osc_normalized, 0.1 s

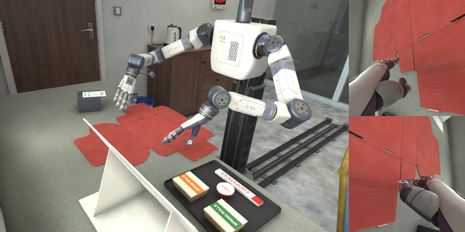R 597 -259 847, 23 -34 -91, 57 81 -16, 40, tips 48 84 81, 25 127 113, 4 152 104, -18 145 98, -37 118 92. L 594 262 847, 22 33 -92, -57 81 16, 58, tips 23 -74 100, 26 -141 101, 4 -153 102, -17 -145 98, -38 -123 85. Base. Camera 1162 823 1366, -58 -69 -44, -78 62 6

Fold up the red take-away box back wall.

[-0.069, 0.103, -0.033, 0.073, -0.016, -0.069, 0.21, 0.006, 0.007, -0.015, 0.000, 0.000, 0.000, 0.000, 0.000, 0.000, 0.000, 0.000, 0.000, -0.004, 0.017, -0.018, 0.029, 0.007, -0.007, -0.042, 0.012, -0.014, -0.27, -0.008, -0.003, 0.009, 0.000, 0.000, 0.000, 0.000, 0.000, 0.000, 0.000, 0.000, 0.000, 0.000, 0.000, 0.000, 0.000, 0.000, 0.000]
